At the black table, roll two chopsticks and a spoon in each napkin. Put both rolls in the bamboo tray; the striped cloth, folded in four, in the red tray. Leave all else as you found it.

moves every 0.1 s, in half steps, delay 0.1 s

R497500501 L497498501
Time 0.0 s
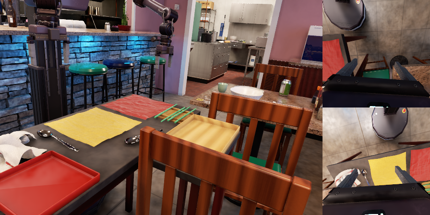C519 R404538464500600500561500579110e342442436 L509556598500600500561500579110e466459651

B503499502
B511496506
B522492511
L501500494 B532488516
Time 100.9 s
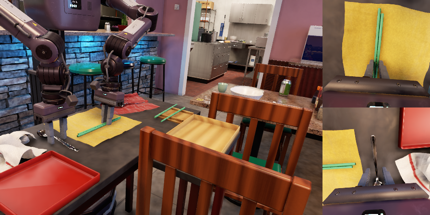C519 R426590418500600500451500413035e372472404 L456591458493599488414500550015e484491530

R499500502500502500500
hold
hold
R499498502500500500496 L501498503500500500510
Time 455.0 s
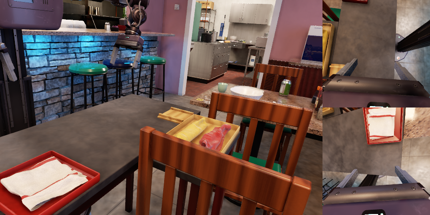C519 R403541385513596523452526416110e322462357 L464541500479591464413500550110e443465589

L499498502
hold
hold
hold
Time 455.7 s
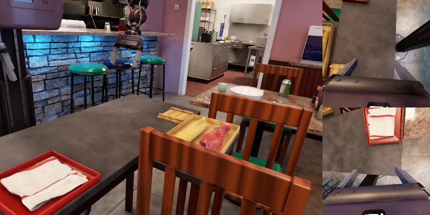C519 R403541385513596523452526416110e322462357 L464540500479591464413500550110e443465589

done
